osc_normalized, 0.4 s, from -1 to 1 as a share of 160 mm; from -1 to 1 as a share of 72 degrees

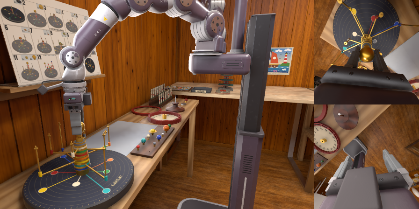R 177 -446 297, 0 0 -100, -47 -88 0, 94. L 409 562 195, 1 0 -100, 52 -85 0, 41. Base. Camera -38 1040 426, 33 -91 -24, -94 -34 0

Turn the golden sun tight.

[0.002, 0.000, 0.000, 0.000, 0.000, 0.000, -1.00, -0.003, 0.003, 0.000, 0.005, 0.001, -0.143, 0.24, 0.000, 0.000, 0.000]
